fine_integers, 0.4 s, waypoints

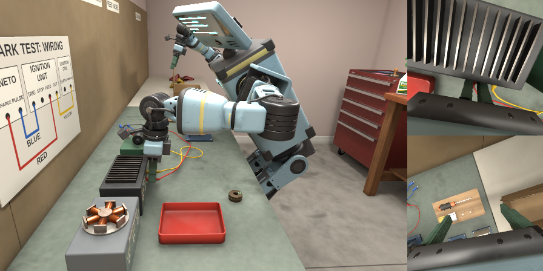R 404 -412 266, 30 -3 -95, -9 -100 0, 110. L 434 509 49, 8 1 -100, 2 -100 -1, 11. Base. Camera 349 1191 436, -8 -93 -35, -100 7 4
40357,-41175,26567,30844,-1396,4747,11000,43421,50876,4932,-31308,-253,-1310,1058,0,0,0

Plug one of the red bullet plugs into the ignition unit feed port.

40354,-41171,26569,30844,-1398,4747,11000,43336,50828,4932,-31306,-254,-1307,3159,25,0,-7
